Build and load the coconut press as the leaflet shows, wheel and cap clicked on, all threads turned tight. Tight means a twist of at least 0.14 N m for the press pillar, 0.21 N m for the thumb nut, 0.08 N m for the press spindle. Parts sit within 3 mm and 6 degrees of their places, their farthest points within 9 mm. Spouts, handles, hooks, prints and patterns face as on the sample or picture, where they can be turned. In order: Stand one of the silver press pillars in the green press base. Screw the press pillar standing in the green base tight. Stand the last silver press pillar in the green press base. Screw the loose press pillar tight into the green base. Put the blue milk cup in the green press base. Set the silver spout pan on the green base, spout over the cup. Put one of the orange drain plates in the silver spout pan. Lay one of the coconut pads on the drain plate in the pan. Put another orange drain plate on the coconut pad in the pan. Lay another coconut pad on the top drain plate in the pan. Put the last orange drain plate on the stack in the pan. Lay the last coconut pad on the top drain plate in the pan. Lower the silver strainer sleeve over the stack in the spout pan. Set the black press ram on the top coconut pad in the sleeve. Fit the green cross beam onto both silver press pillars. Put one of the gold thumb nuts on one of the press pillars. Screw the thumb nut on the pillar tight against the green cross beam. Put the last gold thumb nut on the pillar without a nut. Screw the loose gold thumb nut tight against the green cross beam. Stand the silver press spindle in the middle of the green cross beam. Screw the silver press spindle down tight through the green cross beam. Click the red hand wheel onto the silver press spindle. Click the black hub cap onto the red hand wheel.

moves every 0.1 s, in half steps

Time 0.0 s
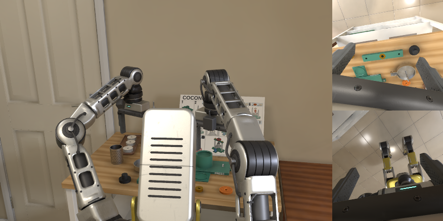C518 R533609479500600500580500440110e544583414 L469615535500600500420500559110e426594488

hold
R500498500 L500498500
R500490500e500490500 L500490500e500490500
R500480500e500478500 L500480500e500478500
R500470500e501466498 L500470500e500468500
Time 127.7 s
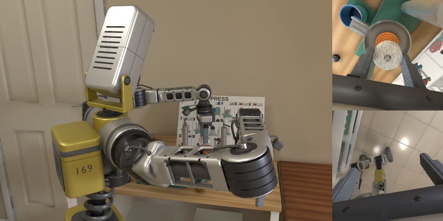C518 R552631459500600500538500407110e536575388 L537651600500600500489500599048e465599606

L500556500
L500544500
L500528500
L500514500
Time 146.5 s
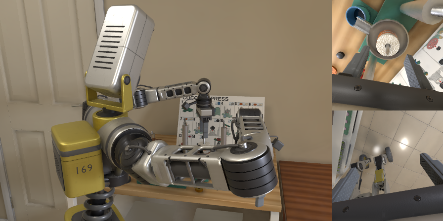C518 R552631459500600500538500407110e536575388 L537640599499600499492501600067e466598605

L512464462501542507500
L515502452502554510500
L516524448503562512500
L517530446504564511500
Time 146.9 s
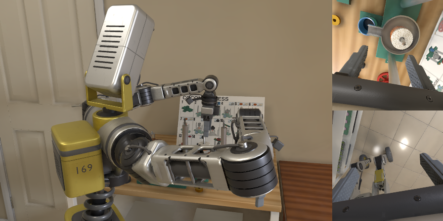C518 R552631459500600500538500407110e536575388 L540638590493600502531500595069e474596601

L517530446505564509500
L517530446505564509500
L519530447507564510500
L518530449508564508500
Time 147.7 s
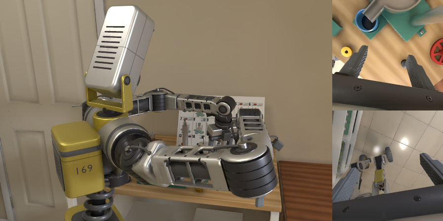C518 R552631459500600500538500407110e536575388 L550651569493597523596500528069e489599588

L551526474511564500500
L556526481509564500500
L559526485512564499500
L563524486511564496500
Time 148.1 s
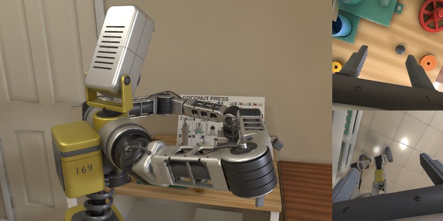C518 R552631459500600500538500407110e536575388 L562657564506595532598500480069e495600581

L566524485511564496500
L566524485509564495500
L566526483510564493500e511504479
L566524483508564491500
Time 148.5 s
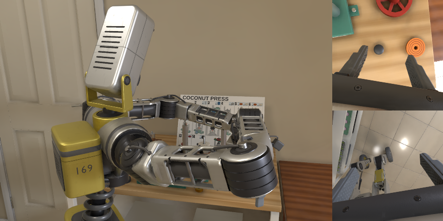C518 R552631459500600500538500407110e536575388 L577662561525592531577501436069e499602575

L566522483507564490500
L565526482505564489500
L560528483504560491500
L554530482504554491500
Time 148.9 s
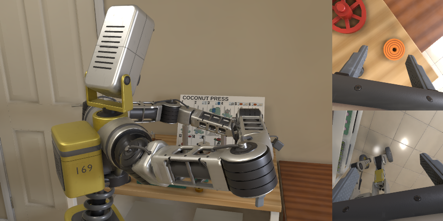C518 R552631459500600500538500407110e536575388 L591668557543588519540501408069e500606571

L537534486501538492500
L518536495500518496500
L504528500
L500514500
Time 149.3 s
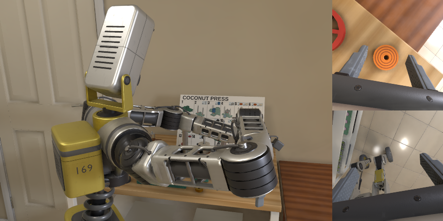C518 R552631459500600500538500407110e536575388 L596675556548587511522500403069e501611567

hold
hold
L500512500
L500522500
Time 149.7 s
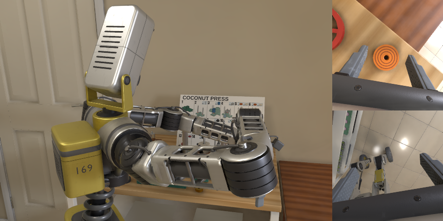C518 R552631459500600500538500407110e536575388 L596676556549587512523500403069e501611566

L498526499
L498522499
L500514500
hold
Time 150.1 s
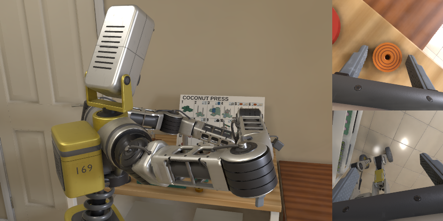C518 R552631459500600500538500407110e536575388 L595681556548587512523500403069e501614565

hold
L500500500500500500479
hold
hold
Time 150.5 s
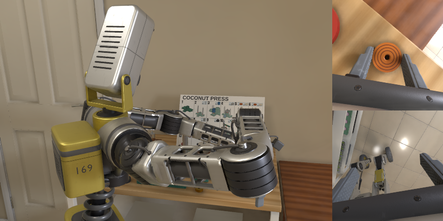C518 R552631459500600500538500407110e536575388 L595681556549587512523500403050e501614565

L500500500500500500495
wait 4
L500482500
L495464502500498500500
L472448509500490500500
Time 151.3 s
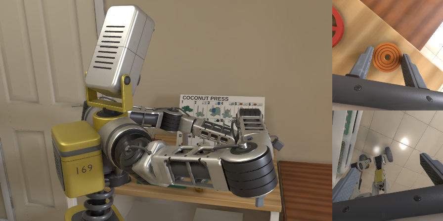C518 R552631459500600500538500407110e536575388 L594676556548587512524500403050e501612567

L444442517498480499500e473454576
L419442525500472500500e461450583
L399444532499464502500e451462581
L394446538499462502500e448464573
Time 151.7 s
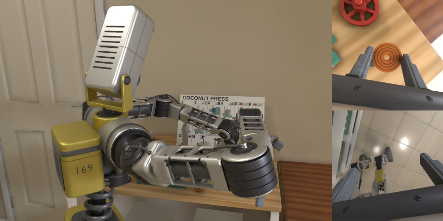C518 R552632459500600500538500407110e536575388 L576663561545586522545499411050e492603584

L397444544499460502500e448464563
L404444554499460502500
L410442565499460502500
L418444577501460503500
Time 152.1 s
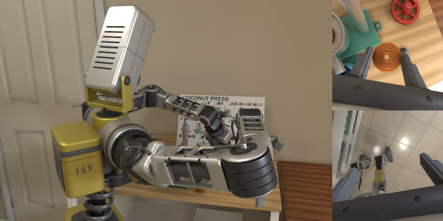C518 R552631459500600500538500407110e536575388 L555651574537587534569499428050e480596597

L427442586501460503500
L436444592499460502500
L441448594499462502500
L449460587500466500500
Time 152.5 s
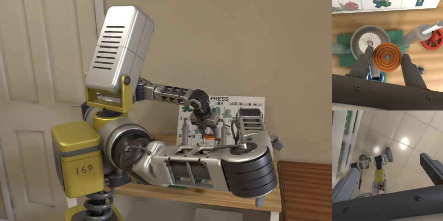C518 R552631459500600500538500407110e536575388 L541639593525587543587500450050e467591605

L460474572500472500500
L477502542502484501500e479492508
L492524514e497502501
L500520500
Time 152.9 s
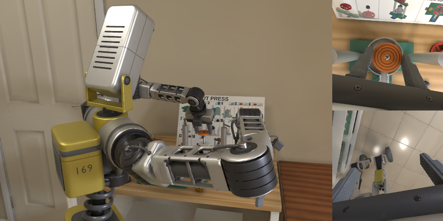C518 R552631459500600500538500407110e536575388 L537640601520587546591500460050e461590607

L501508498
hold
hold
L502506501
L504512502497500501500
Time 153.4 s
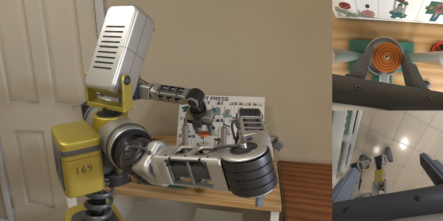C518 R552631459500600500538500407110e536575388 L537641601520587546591500459050e461590607

L502518501
L500520500500500500500
L500530500
L500540500
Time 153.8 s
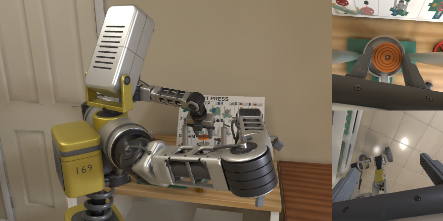C518 R552631459500600500538500407110e536575388 L537646601520587545591500459050e462593607

L500536500
L500526500
L500512500
hold
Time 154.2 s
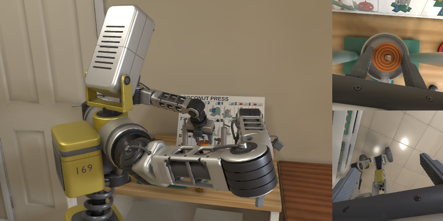C518 R552631459500600500538500407110e536575388 L537651601520587545591500459050e462595607

hold
L500502500500500500514
hold
hold
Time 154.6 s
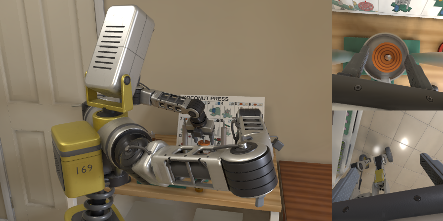C518 R552631459500600500538500407110e536575388 L537652601520587545591500459064e462595607

hold
L500490500
L500472500
L500444500
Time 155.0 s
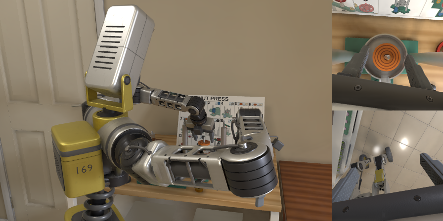C518 R552631459500600500538500407110e536575388 L537648601520587545591500459064e462594607

L500416500
L497396503
L490384509499498502500e492448499
L469408530497492501494
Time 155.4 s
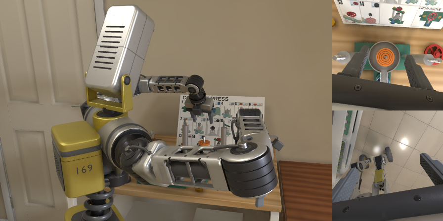C518 R552632459500600500538500407110e536575388 L536625602519587545592500460063e460585607

L441458559497484501500
L421506581497478501500
L416532586497478501500
L417544584497478501500
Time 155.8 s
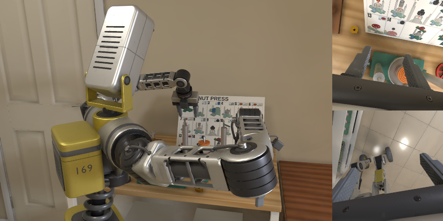C518 R552631459500600500538500407110e536575388 L519626619512588546597500475058e445586611

L415546583497478501500
L415546585497478501500
L415546585495478502500
L417546584496478500500
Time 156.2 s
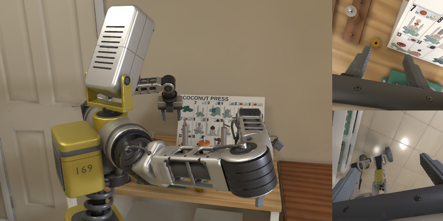C518 R552631459500600500538500407110e536575388 L500636638504590544600500492058e428591612

L418546582497478501500
L417546584497478501500
L417544584496478500500
L415544583496478498500
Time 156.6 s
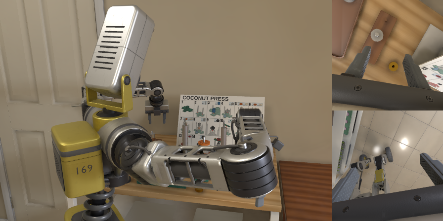C518 R552631459500600500538500407110e536575388 L481646656496591541600500508058e416594610

L416544581498478499500
L418546582498478499500
L418546582498478499500
L418544582496478500500
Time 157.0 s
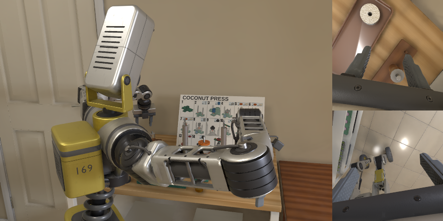C518 R552631459500600500538500407110e536575388 L463657674490592538597500525058e412595609

L418544582496478498500
L424546578498480499500e527504508
L433546569498484499500e539508511
L457542549500488500500e539512506
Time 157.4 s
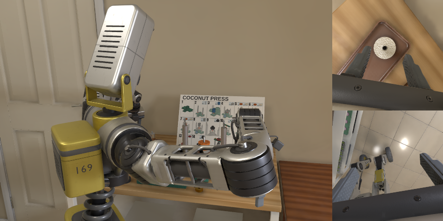C518 R552632459500600500538500407110e536575388 L446667689486593534592500539058e418596610

L482542521500494500500
L498532504
L503514499
L503502499
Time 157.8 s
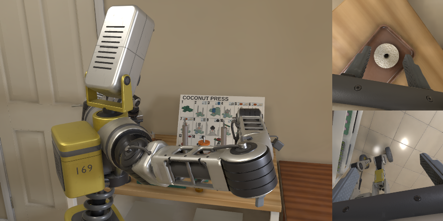C518 R552631459500600500538500407110e536575388 L445672691485593534592500540058e422599611

hold
hold
L500514500
L502530501
L502536501502500501500
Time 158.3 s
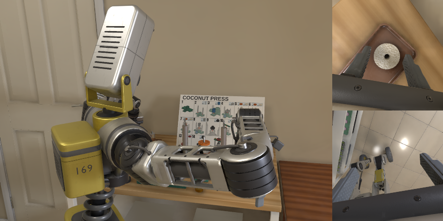C518 R552631459500600500538500407110e536575388 L445675691485593534592500540058e423600611

L502530501
L500516500
L501506498
hold
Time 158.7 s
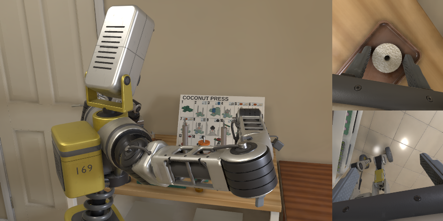C518 R552631459500600500538500407110e536575388 L445679691485593535592500540058e425602611

hold
L500500500500500500489
hold
hold
L500500500500500500496
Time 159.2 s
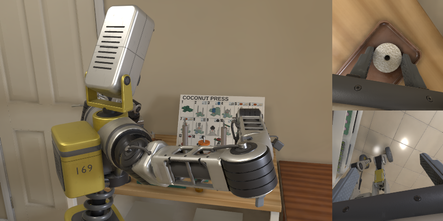C518 R552631459500600500538500407110e536575388 L445679691485593535592500540049e425602611

hold
hold
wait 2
L500484500
L503464499
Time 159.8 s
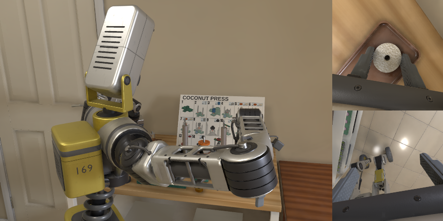C518 R552631459500600500538500407110e536575388 L446677691485593535592500540048e424601611

L520442494500502500500
L541432485500506500500
L568430475500508500500
L586432468500510500500
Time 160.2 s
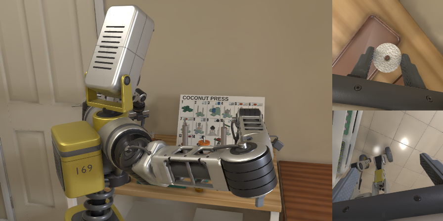C518 R552631459500600500538500407110e536575388 L457662687487593535593500536048e421597611

L596436461500512500500
L594440456500512500500
Re500500500 L591444448500512500500e524480504
L588448438500512500500
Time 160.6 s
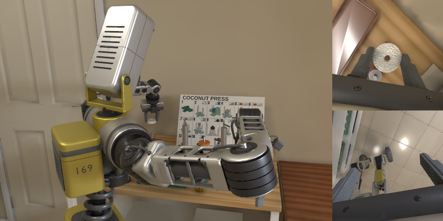C518 R552631459500600500538500407110e536575388 L477649676490592537596500527048e426593612

L582454427500512500500
L577462418500512500500
L574468412498512499500
L571472409498512499500
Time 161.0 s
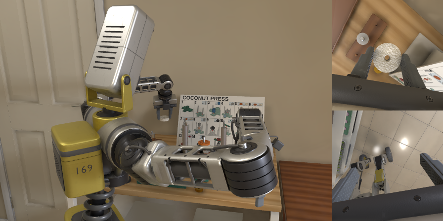C518 R552631459500600500538500407110e536575388 L494641658494593537598499518048e430591612

L568474405500512500500e530488500
L568474405500512500500e538480499
L568472405499510502500e549484498
L568472405497510501500e554488496
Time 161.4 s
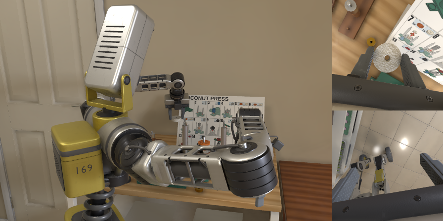C518 R552631459500600500538500407110e536575388 L510635638496592538600500509048e438588612

L570474406498512499500e562488492
L570472406500512500500e567484488
L568472405500512500500e571482483
L568474405500512500500e571480479
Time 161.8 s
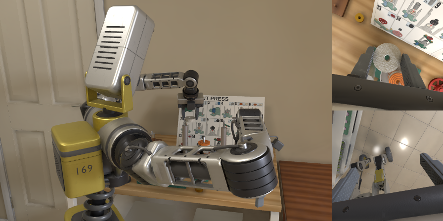C518 R552632459500600500538500407110e536575388 L525629617500592538600500500048e452585610

L568478405500512500500
L565492411500510500500
L544530439498508499500
L521566472
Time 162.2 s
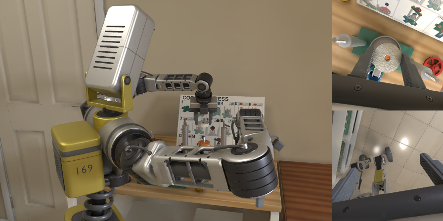C518 R552632458500600500538500407110e536575388 L537631601502592538600500493048e467583604

L505566493
L500546500
L500522500
hold
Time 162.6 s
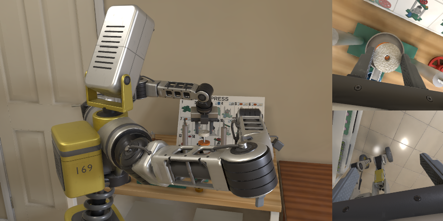C518 R552631459500600500538500407110e536575388 L537640601503593538600500493048e468588604

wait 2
L498504504
L498510504
L499516502
L500518500
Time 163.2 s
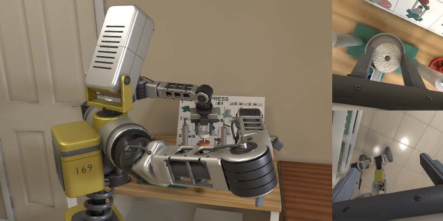C518 R552631459500600500538500407110e536575388 L537642601503593538600500493048e467589605

L500524500
L500530500
L499528502
L499520502
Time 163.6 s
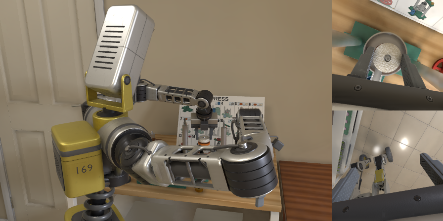C518 R552631459500600500538500407110e536575388 L537648601503593538600500493048e468592605

L500510500
L500504500
hold
hold
L500502500499500502515
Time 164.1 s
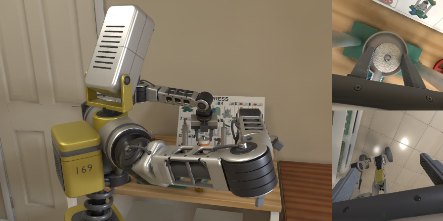C518 R552631459500600500538500407110e536575388 L537649601503593538600500493048e468592605

hold
L500500500
hold
Re500500500 L500488500e500488500
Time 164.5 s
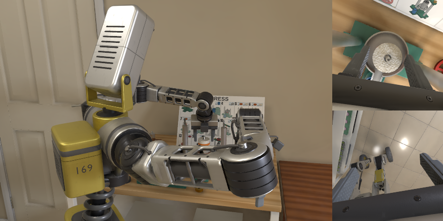C518 R552631459500600500538500407110e536575388 L537649601502593538600501493063e468592604

L500472500
L493458495
L482446486
L457460468496500500514
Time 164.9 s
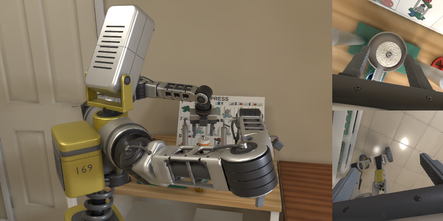C518 R552631459500600500538500407110e536575388 L535641600502593537600500493063e466588605

L428492446491502500500
L406518437488502501500e445504522
L397526435488500501500
L393526451488500501500
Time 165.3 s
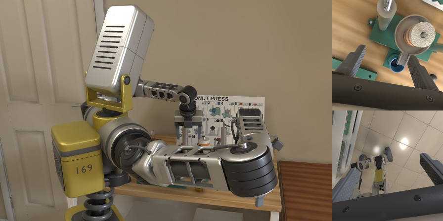C518 R552631459500600500538500407110e536575388 L517642587503595531600500492077e455588609

L386526472486502502500
L384524501486502502500
L385520528488500503500
L391516548488500503500
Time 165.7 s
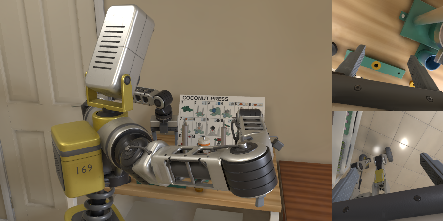C518 R552631459500600500538500407110e536575388 L492646586502598522600500491077e430592612

L397514560488502503500
L398512562488502501500
L399512565488502501500
L399512565490502502500e384506431
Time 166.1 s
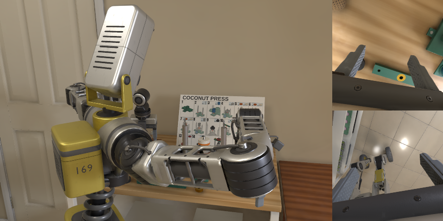C518 R552631459500600500538500407110e536575388 L469649599502599513599500490077e397593602

L399512567490500502500e402508429
L399512565490500502500e419508431
L401512566490502502500e436506437
L407514562490502502500e457502453
